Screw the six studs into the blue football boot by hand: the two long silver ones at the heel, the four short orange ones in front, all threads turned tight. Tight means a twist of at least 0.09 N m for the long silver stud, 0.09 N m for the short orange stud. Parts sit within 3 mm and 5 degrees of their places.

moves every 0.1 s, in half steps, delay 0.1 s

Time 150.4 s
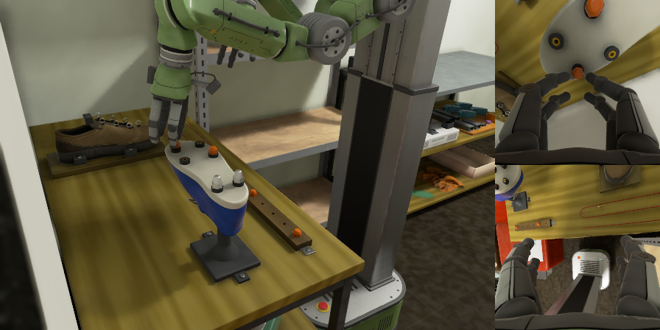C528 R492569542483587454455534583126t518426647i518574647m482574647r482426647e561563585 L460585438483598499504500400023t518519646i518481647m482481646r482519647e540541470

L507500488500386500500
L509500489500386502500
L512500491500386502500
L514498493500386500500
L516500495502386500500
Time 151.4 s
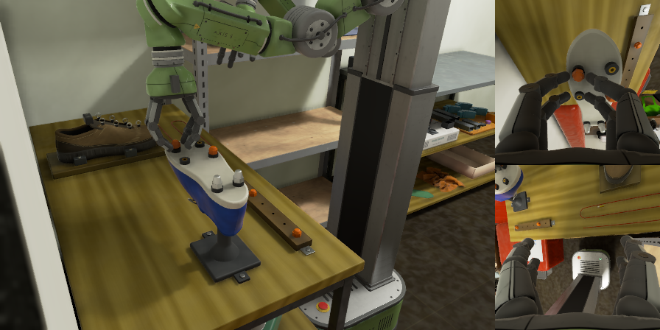C528 R491569542483587454455534583126t518426647i518574647m482574647r482426647e561563585 L466587435508598484588500547023t518519646i518481647m482481646r482519647e533538472

L508502504500458500500
L504500502502484500500
hold
hold
L504496500498504500500t500498500i500503500m500502500r500497500
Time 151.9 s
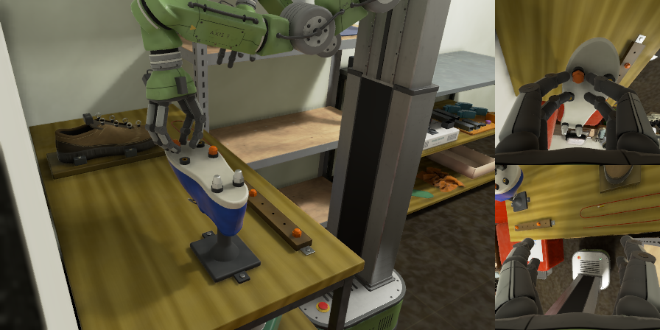C528 R492569542483587454455534583126t518426647i518574647m482574647r482426647e561563585 L467588435512599488573500569023t518519646i518481647m482481646r482519647e531536471

L504496500498506500500t500496500i500505500m500504500r500495500
L502496500500508500500i500505500m500504500r500495500
L500498500500514500500t500496500i500505500m500504500r500495500
L498498498500532500500t500496500i500504500m500504500r500496500
L498498498500552500500t500496498i500508497m500506498r500493497
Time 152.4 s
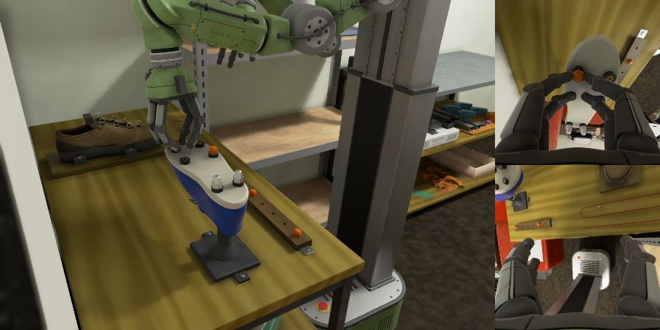C528 R492569542483587454455534583126t518426647i518574647m482574647r482426647e561563585 L467587435511598486579500562015t518516647i518485647m482486646r482513647e531536471

L494498498500578500500t500490496i500515493m500513494r500487494
L490500497500598500500t500486493i500522489m500518491r500482490
L490498499500608500500m500514493r500487493
L490496503500610500500t500485494i500521490m500513494r500487494
L488496505498610500500
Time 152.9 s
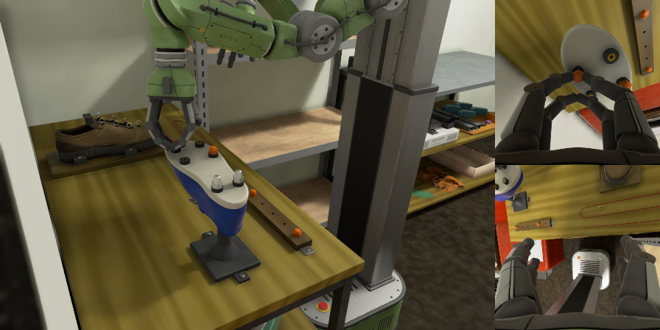C528 R492569542483587454455534583126t518426647i518574647m482574647r482426647e561563585 L464588434498599483599500488011t518514646i518487646m482494643r482505643e535540473

L490498507498610500500
L492498508500610500500
L493498510500612500500
L495498512500610500500
L497498512498610500500
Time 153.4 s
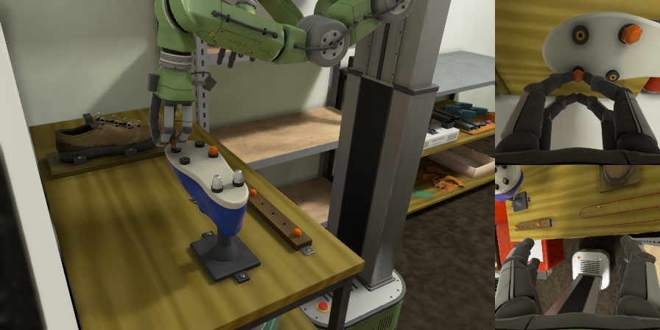C528 R492569542483587454455534583126t518426647i518574647m482574647r482426647e561563585 L461588437484598492544500410011t518514646i518487646m482494643r482505643e539543472

L501498514498610500500
L503498514500612500500
L505498512500610500500
L507498512498610500500
L511498511498612500500
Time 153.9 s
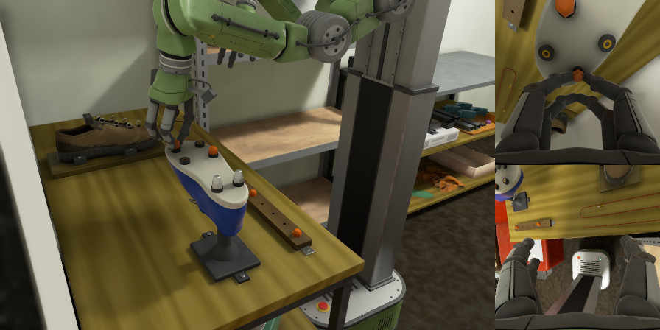C528 R492569542483587454455534583126t518426647i518574647m482574647r482426647e561563585 L461588441485598509450500413011t518514646i518486646m482494643r482505643e539540469

L513498509498612498500
L512498507500612498500
L514498505500612500500
L516498501500610500500
L516498499498610500500
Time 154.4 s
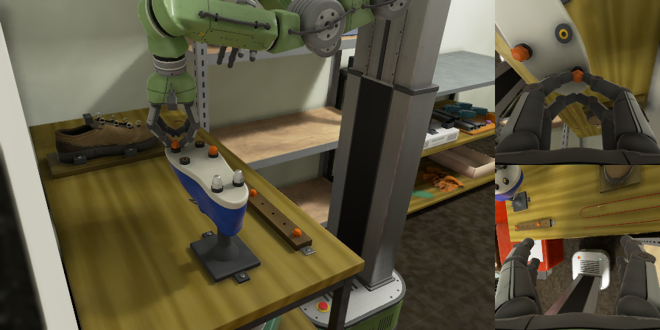C528 R492569542482587454455534583126t518426647i518574647m482574647r482426647e561563585 L464588443499598518400500495011t518514646i518486646m482494643r482505643e535532466

L514498497498612500500
L514498495498612500500
L512498491498612500500
L509498489498610500500
L507498490500598500500
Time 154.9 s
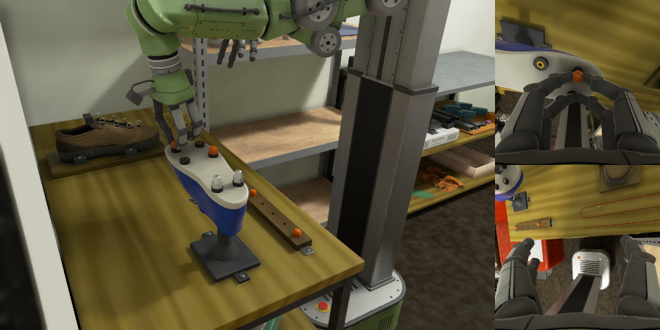C528 R492569542482587454455534583126t518426647i518574647m482574647r482426647e561563585 L468588441514599510441500580011t518514646i518486646m482494643r482505643e530523466

L506498492500580500500
L502498496500548500500
hold
hold
hold
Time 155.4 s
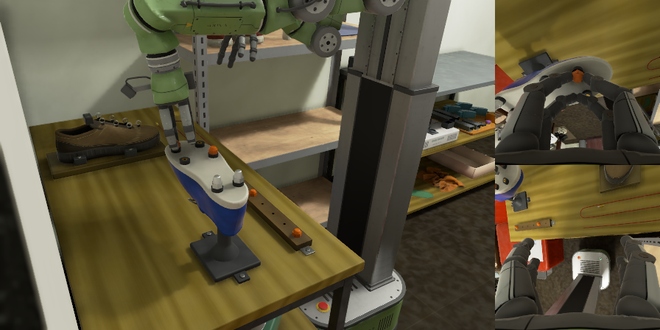C528 R492569542482587454455534583126t518426647i518574647m482574647r482426647e561563585 L468588439517598503484500599011t518514646i518486646m482494643r482505643e529520468

Lt500490496i500517493m500510496r500491496
L502498502498496500500t500496499i500506498m500503499r500497499
L502496502498486500500t500501500i500499500m500499500r500501500
L500494504500472500500t500501500i500499500
L498492508502438502500t500502500i500499500m500498500r500502500
L497492512500404502500t500502500i500498500m500498500r500502500
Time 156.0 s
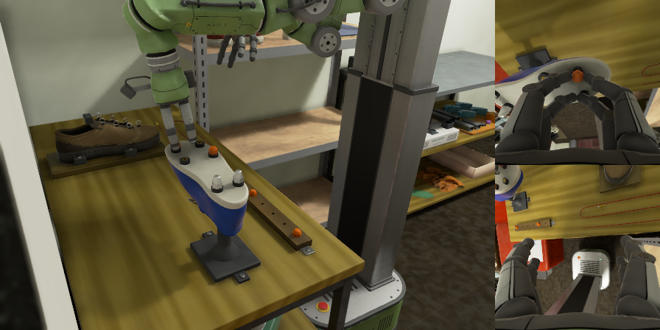C528 R491569542483587454455534583126t518426647i518574647m482574647r482426647e561563585 L468587440516599505470500595016t518516647i518484647m482492644r482507644e529520467

L497496512500388500500t500503500i500497500m500497500r500503500
L493494510502386500500
L492496508502384502500r500502500
L490498507500384502500m500495501r500507501
L488500503502386500500m500494502r500508502
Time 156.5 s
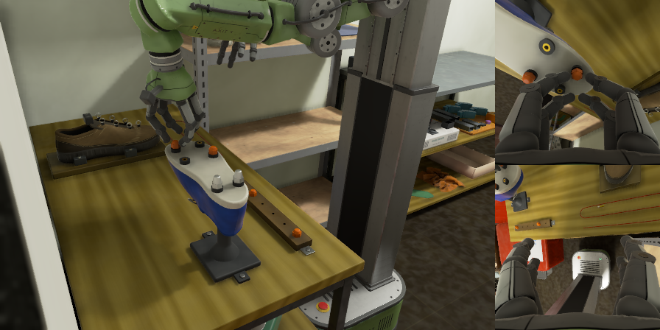C528 R492569542483587454455534583126t518426647i518574647m482574647r482426647e561563585 L465586442504599516403500526022t518519647i518481647m482489644r482510644e532527466

L488498501502386500500m500494502r500507502
L488498497502384500500t501501500m500495502r500505502
L490498495500384500500
L491498490500384502500
L493498490500384502500
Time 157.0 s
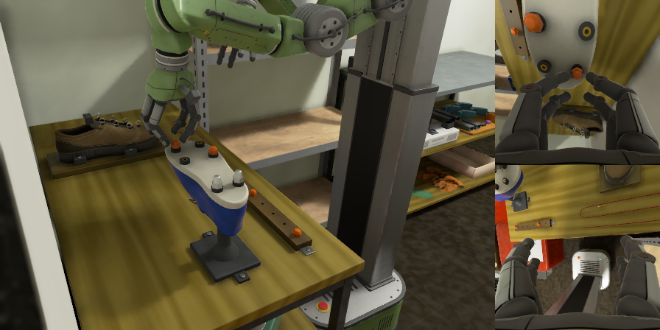C528 R492569542483587454455534583126t518426647i518574647m482574647r482426647e561563585 L461586441488599512427500431022t519519647i518481647m482481647r482519646e537536467

L497500488502384502500
L499498488502386500500
L501498488502386500500
L503498486500384500500
L507500488500384500500
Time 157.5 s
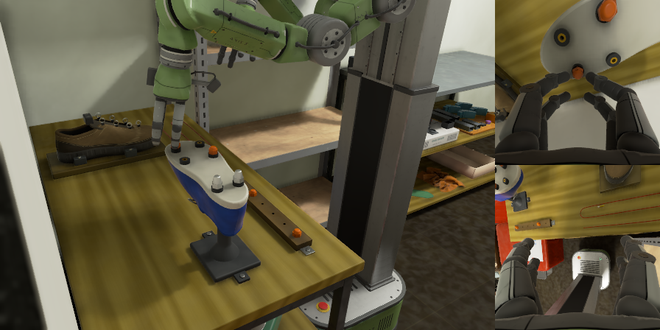C528 R492569542483587454455534583126t518426647i518574647m482574647r482426647e561563585 L460586437484598495532500405023t519520647i518481647m482481647r482519647e540542471

L509498489500384500500
L512498491500386502500
L514498493500386502500
L516500495502384500500
L516500497502384500500
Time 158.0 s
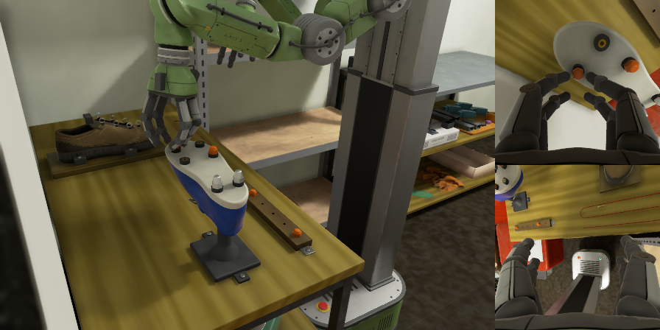C528 R492569542482587454455534583126t518426647i518574647m482574647r482426647e561563585 L463586435494598483595500468023t519520647i518481647m482481647r482519647e537542473

L516502501500384500500
L516504505500388500500
L514504505500404500500
L510504505500424502500
L508502504500456502500
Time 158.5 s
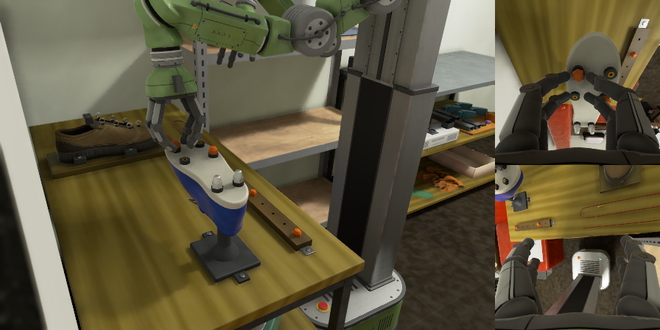C528 R491569542483587454455534583126t518426647i518574647m482574647r482426647e561563585 L467587435510598486581500559023t519520647i518481647m482481647r482519647e532537472

hold
hold
hold
L500498502500502500500t500495500i500506500m500505500r500495500
L500500502500506500500
L500500500500510500500t500495500i500506500m500505500r500495500
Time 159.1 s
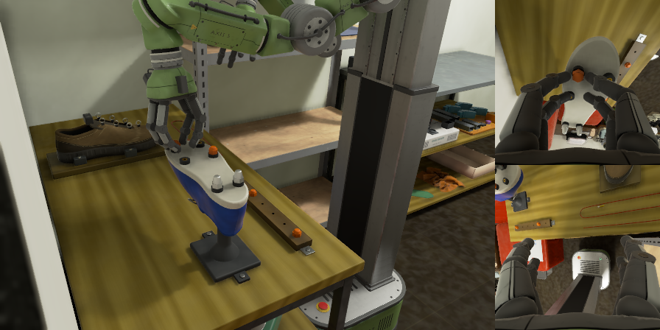C528 R492569542483587454455534583126t518426647i518574647m482574647r482426647e561563585 L467587435511598487573500568018t519517647i518483647m482483647r482517647e531536471

L502498500500516500500t500499500i500502499m500501500r500499500
L500498498500532500500t500494498i500510496m500508497r500492497
L498500496500550500500t500488495i500518492m500515493r500485493
L494498496500576500500t500485493i500522489m500519491r500481491
L490498499500598500500i500521490m500513493r500487493
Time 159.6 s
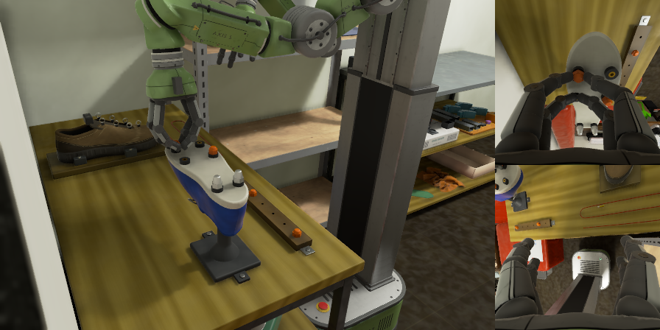C528 R491569542483587454455534583126t518426647i518574647m482574647r482426647e561563585 L466588435507599485590500544012t519515647i518487647m482494643r482506643e532538472

L488498501498608500500t499484493i500522490m500513494r500488494
L488496503498610500500
L488496505500610500500
L488498507500610500500
L490498509498612500500
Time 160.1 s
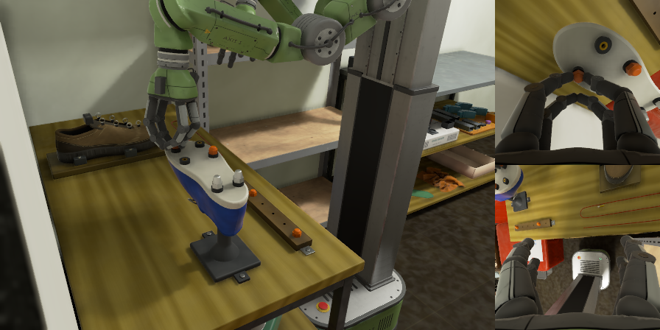C528 R492569542483587454455534583126t518426647i518574647m482574647r482426647e561563585 L462588435490599486582500442011t518514646i518487646m482495643r482506643e538542473

L493496510498612500500
L495498512500610500500
L497498512500610500500
L499498514500610500500
L501498514498610500500
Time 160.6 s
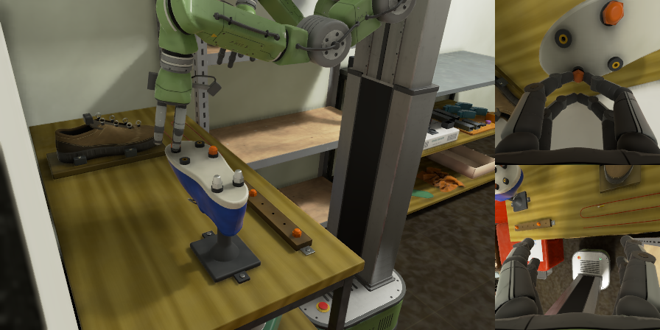C528 R492569542483587454455534583126t518426647i518574647m482574647r482426647e561563585 L460588438483598499506500400011t518514646i518487646m482495643r482506643e540542471

L505498514498610500500
L507498514500610500500
L509498512500612498500
L511498509500612498500
L512498507500610500500
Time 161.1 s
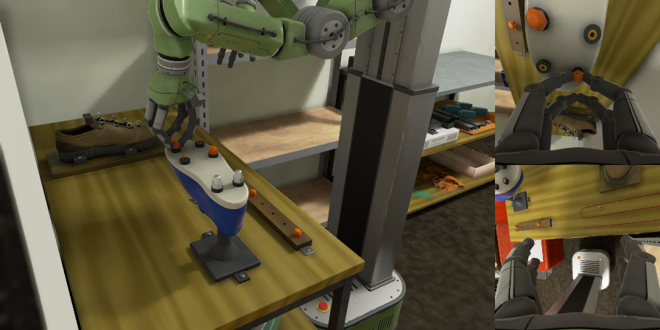C528 R492569542482587454455534583126t518426647i518574647m482574647r482426647e561563585 L462588442490599514420500440011t518514646i518487647m482495643r482506643e538537467

L512498505500610500500
L514498503498612500500
L514498501498612500500
L514498499500610500500
L514498497500610498500
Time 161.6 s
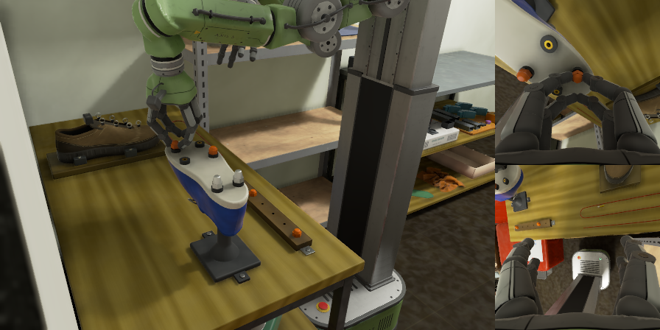C528 R492569542482587454455534583126t518426647i518574647m482574647r482426647e561563585 L466588442505599516406500533011t518513646i518486647m482495643r482506643e532529466

L512498493498612500500
L510498491498610500500
L508498492498598500500i499523489
L506498494498582498500i499523489
L504498496500548498500i499523489
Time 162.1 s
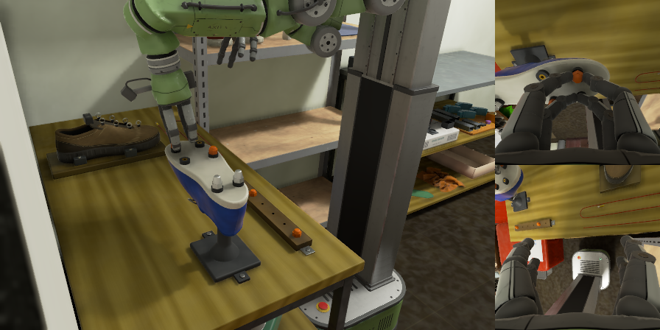C528 R492569542482587454455534583126t518426647i518574647m482574647r482426647e561563585 L468588439517599504477500597011t518513646i518486647m482495643r482506643e529521467

L502498500500518500500i498523489
Li498523489
Li498523489
Lt501489496i499518493m500509496r500491496
L502498502t500496499i499506498m500503499r500497499
L502498502500496500500t500501500i500499500m500499500r500501500
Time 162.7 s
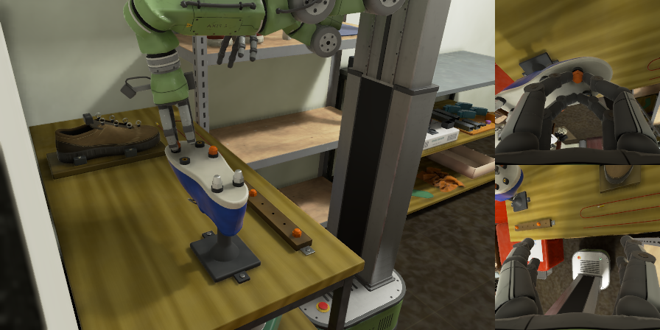C528 R492569542482587454455534583126t518426647i518574647m482574647r482426647e561563585 L468588439517599503484500599012t518514647i518486647m482494643r482506643e529520468

L502496504500486500500i500499500m500499500r500501500
L502494504500472500500t500502500i500499500m500498500r500502500
L500494508500438500500t500502500i500499500m500498500r500502500
L497492510500406500500t500504500i500497500m500497500r500503500
L495494512502388500500t500502499i500497499m500497500r500503500
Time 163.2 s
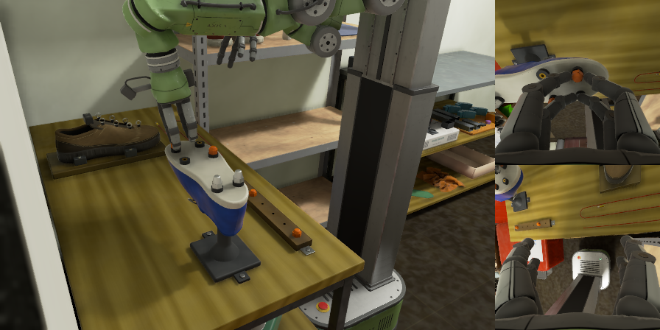C528 R491569542483587454455534583126t518426647i518574647m482574647r482426647e561563585 L468587440515599508454500589018t518517647i518483647m482492644r482509643e529521467

L493496512502386502500m500496500r500503500
L492498508500386502500m500494502r500506502
L490496505500384500500t500501500m500493502r500507502
L490498503502384500500m500494502r500506502
L488498501502384500500
